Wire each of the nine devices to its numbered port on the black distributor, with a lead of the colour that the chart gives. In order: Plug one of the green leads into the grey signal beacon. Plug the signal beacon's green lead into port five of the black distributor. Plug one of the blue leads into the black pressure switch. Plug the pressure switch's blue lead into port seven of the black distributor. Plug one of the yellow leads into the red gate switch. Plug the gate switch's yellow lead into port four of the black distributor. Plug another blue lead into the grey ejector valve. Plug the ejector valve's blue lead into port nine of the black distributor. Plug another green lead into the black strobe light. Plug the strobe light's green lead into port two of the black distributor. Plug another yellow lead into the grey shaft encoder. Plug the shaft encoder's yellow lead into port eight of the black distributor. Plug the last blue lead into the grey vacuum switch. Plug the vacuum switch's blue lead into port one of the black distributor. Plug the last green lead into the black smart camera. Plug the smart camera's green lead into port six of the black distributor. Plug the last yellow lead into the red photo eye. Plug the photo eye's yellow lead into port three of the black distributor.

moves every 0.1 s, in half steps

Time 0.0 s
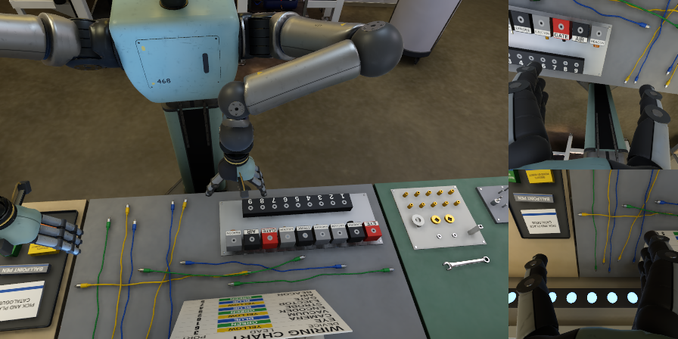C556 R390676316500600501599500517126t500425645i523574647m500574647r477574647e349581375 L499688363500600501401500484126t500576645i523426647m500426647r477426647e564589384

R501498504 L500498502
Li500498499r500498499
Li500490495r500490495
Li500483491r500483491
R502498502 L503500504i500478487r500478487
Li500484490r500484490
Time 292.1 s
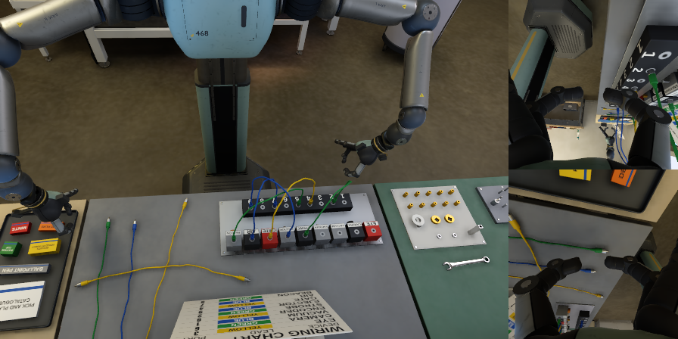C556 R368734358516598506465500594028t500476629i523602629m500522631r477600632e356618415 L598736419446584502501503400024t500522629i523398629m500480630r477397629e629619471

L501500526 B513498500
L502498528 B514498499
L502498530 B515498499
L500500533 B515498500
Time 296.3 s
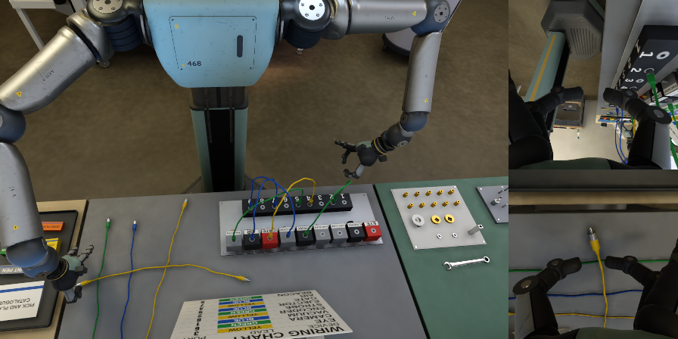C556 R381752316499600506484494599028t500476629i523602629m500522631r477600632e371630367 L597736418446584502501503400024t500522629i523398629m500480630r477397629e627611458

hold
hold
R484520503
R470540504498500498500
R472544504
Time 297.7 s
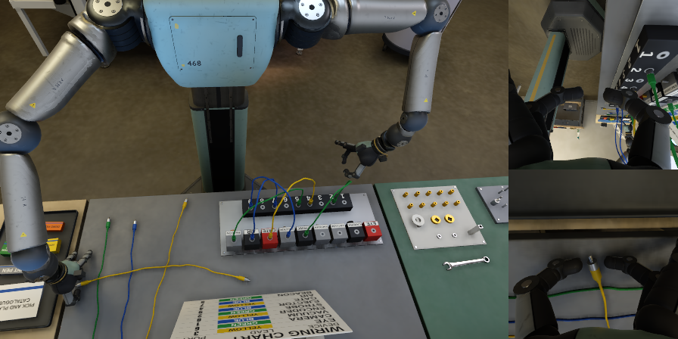C556 R376763316500600504484496599025t500478628i523602629m500520631r477600632e375639367 L597736418446584502501503400024t500522629i523398629m500480630r477397629e627611458

Rm500495500r500503497
Rt500503501m500495500
Rm500495500
Rt500502501m500495500
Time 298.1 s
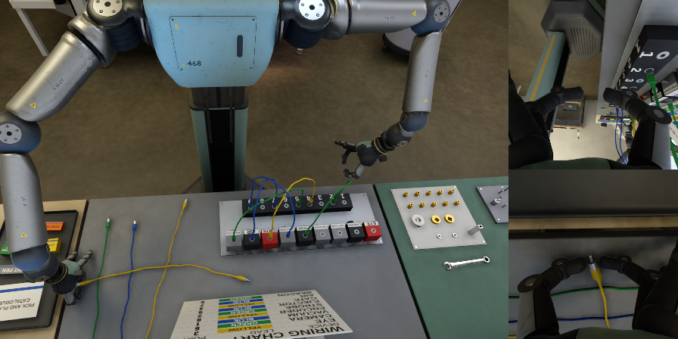C556 R376763316500600505484495599015t500482629i523602629m500514631r477599632e375639367 L597736418446584502501503400024t500522629i523398629m500480630r477397629e627611458

Rt500503500m500495500
Rt500504500m500495500
Rt500499500m500499499
Rt500505497i500497502m500490493r500502498
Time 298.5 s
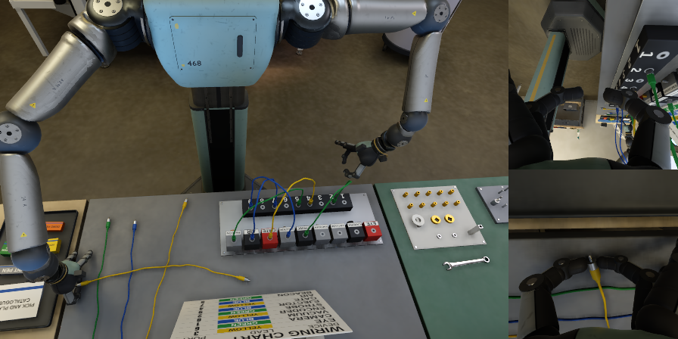C556 R376763316500600505484495599010t500484629i523602629m500512631r477599632e375639367 L597736418446584502501503400024t500522629i523398629m500480630r477397629e627611458

Rt500511493i500494505m500480486r500499501
R498500502t500516490i500494505m500475481r500496503
R498492502i500494505m500477483r500494504
R498484502t500517490i500494505m500476483r500494505
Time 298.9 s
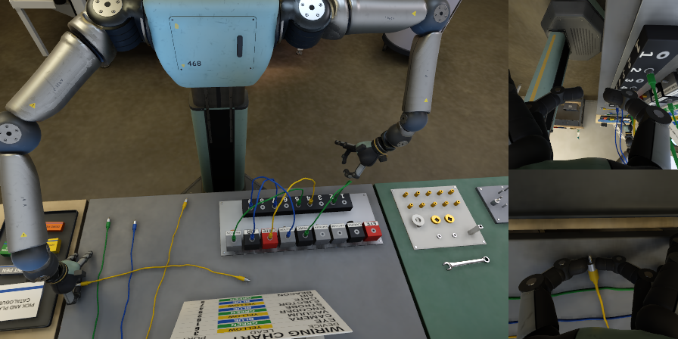C556 R376763317500600505484495599007t500485627i523596634m500509629r477595636e375638367 L597736418446584502501503400024t500522629i523398629m500480630r477397629e627611458

R500474500t500516491i500493505r500493505
R500468500i500493504r500493504
R498462502i500493504
R498462502i500493504r500496502
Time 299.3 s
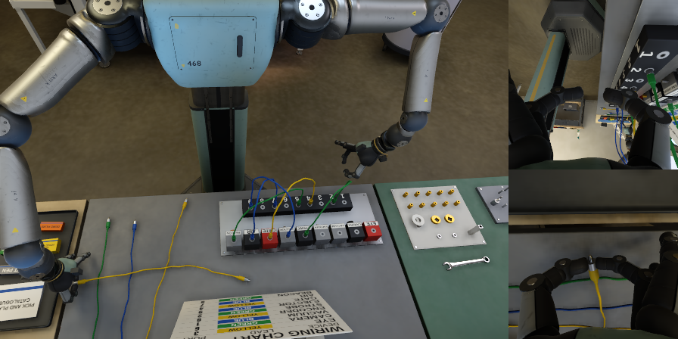C556 R376757316500600504484496599006t500485628i523588640m500509629r477586641e371633368 L597736418446584502501503400024t500522629i523398629m500480630r477397629e627611458

R498474502i500493504r500494503
Ri500493504r500493503
hold
Ri500496502r500495502
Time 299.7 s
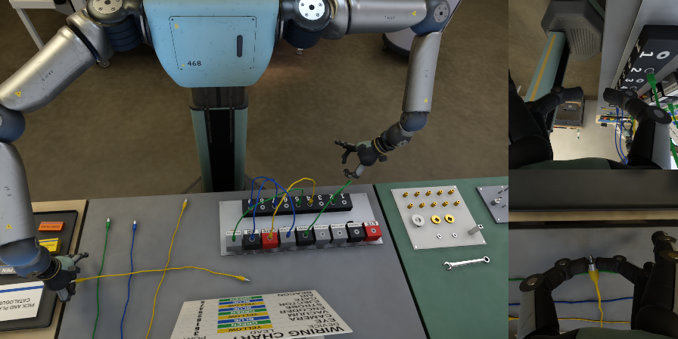C556 R376754316500600505484495599006t500485628i523581644m500509629r477580644e370631369 L597736418446584502501503400024t500522629i523398629m500480630r477397629e627611458

hold
hold
R499500504
hold
hold
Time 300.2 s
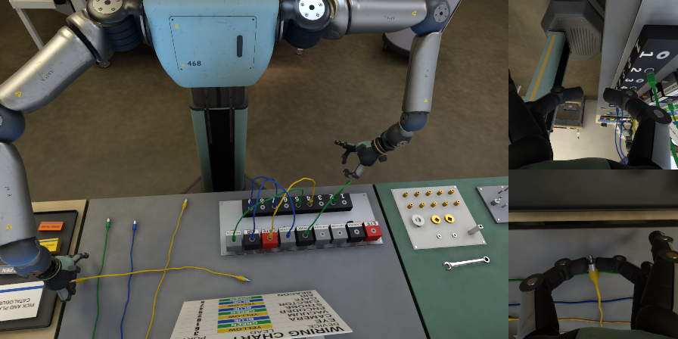C556 R376754317500600505484495599006t500485628i523579645m500509629r477578645e370631369 L597736418446584502501503400024t500522629i523398629m500480630r477397629e627611458

hold
B496501500
B486502500
B471504500
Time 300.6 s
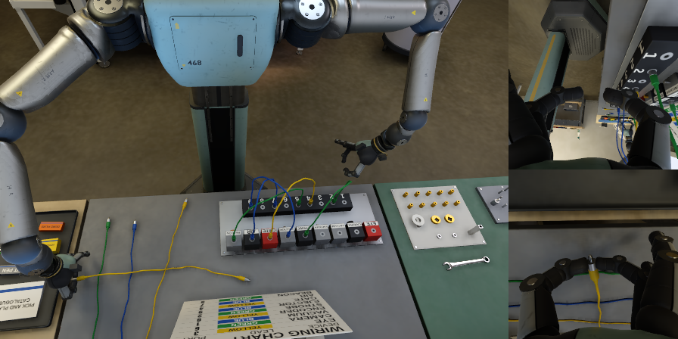C556 R376755320500600505484495599006t500485628i523579645m500509629r477578645e370631371 L598737421446584503500503400024t500522629i523398629m500480630r477397629e627611461

B457506501
B448507501
B444507500
B447507500
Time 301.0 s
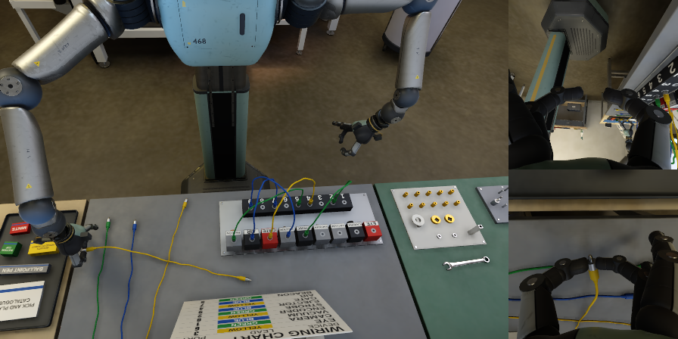C556 R377753344500600504484496599006t500485628i523579645m500509629r477578645e370631393 L599736446446584502501502400024t500522629i523398629m500480630r477397629e628611483

B454507501
B467505501
B482503500
hold
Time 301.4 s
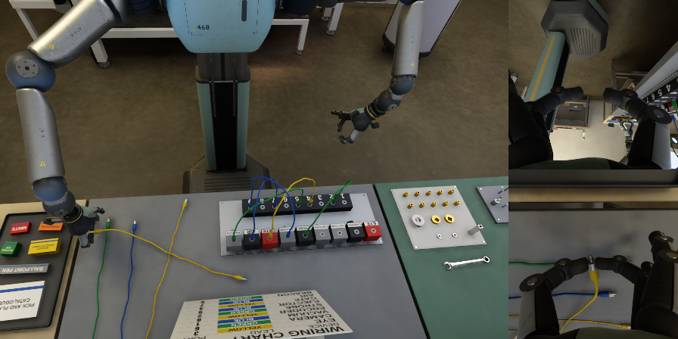C556 R378753356500600504483496599006t500485628i523579645m500509629r477578645e372632407 L600736458446584501501502400024t500522629i523398629m500480630r477397629e629611497

R497504495
hold
hold
hold
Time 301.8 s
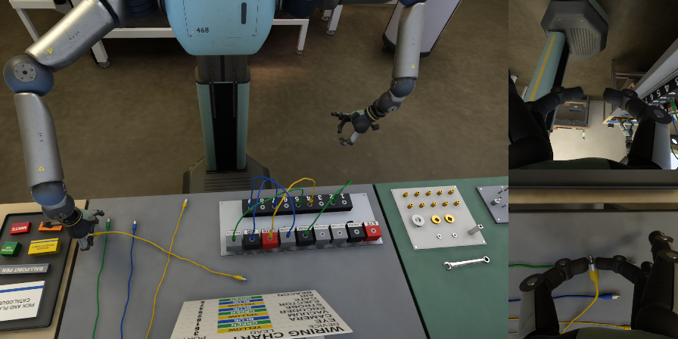C556 R378754354500600505483495598006t500485628i523579645m500509629r477578645e372632407 L599736457446584502501503400024t500522629i523398629m500480630r477397629e629611497

hold
hold
hold
hold
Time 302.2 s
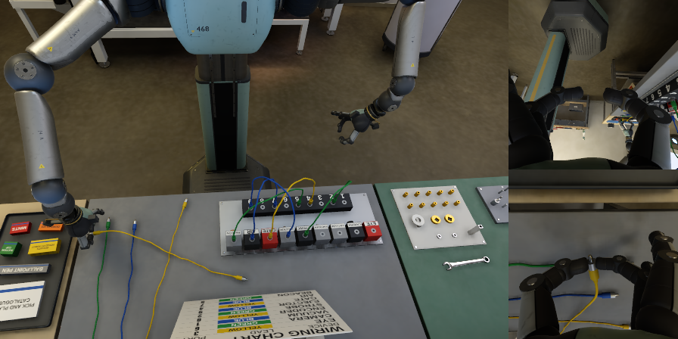C556 R378754355500600505483495599006t500485628i523579645m500509629r477578645e372632407 L599736457446584502501503400024t500522629i523398629m500480630r477397629e629611498

hold
hold
R502482508503516495500 L499498504
R505468513507530493500
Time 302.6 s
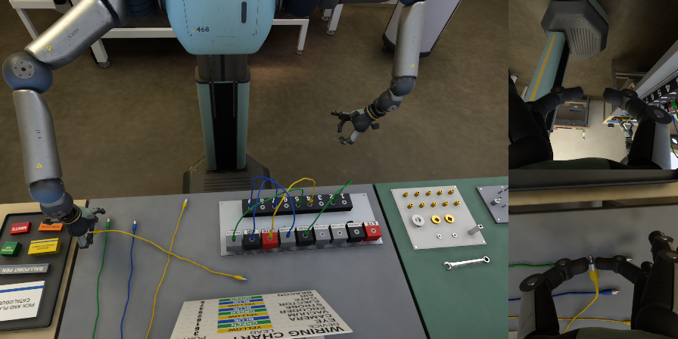C556 R378752356502600506491494599006t500485628i523579645m500509629r477578645e371631408 L599736457446584502501503400024t500522629i523398629m500480630r477397629e629611498

R505464515510534490500
R507466515510536490500
R505466513510536490500
R505466515510534490500
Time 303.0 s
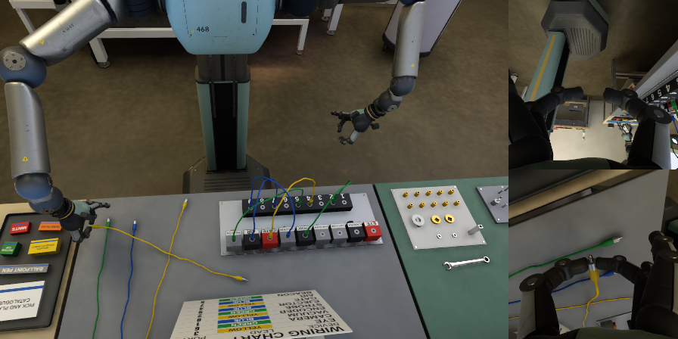C556 R380745359512599512517486598006t500485628i523579645m500509629r477578645e368629410 L599736457446584502501503400024t500522629i523398629m500480630r477397629e629611498

R505466515508536488500
R507466517508536488500
R506466517508536488500
R507466515508534488500
